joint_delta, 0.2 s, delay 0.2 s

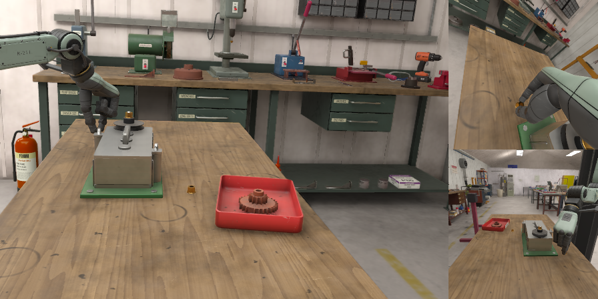R joints 29 3 93 5 -60 -9, 557 -221 66, 0 0 -100, 93 -36 0, 3, tips 19 40 148, 21 70 151, 9 54 76, -13 52 67. Torso joints 834. Base. Camera -639 -775 364, 95 15 -26, 17 -98 6

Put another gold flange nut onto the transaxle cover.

R568513550641390265497t501512497i502486495m500500500r500500500 B500500500
